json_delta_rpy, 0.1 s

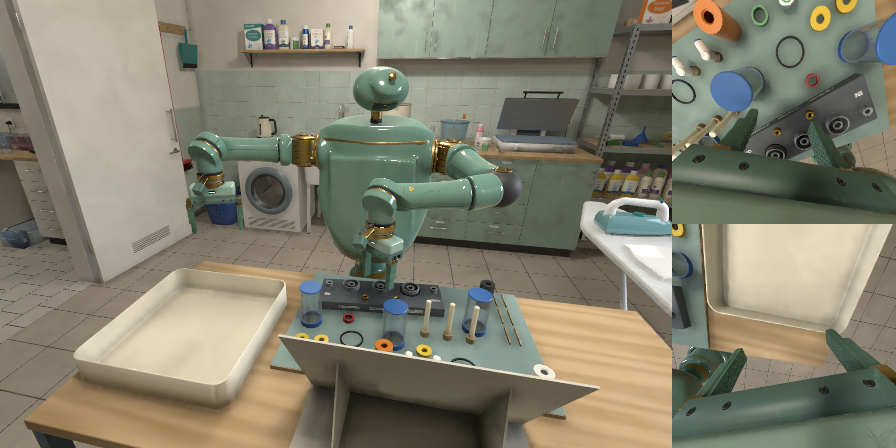R 424 -385 1092, 1 -1 -100, 41 -91 1, 110. L 466 62 1013, -1 0 -100, -64 -77 0, 70. Base. Camera 1211 115 1479, -90 -19 -40, -21 98 0

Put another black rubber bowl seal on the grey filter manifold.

{"left": {"position": {"x": 17.0, "y": -11.8, "z": -2.9}}}
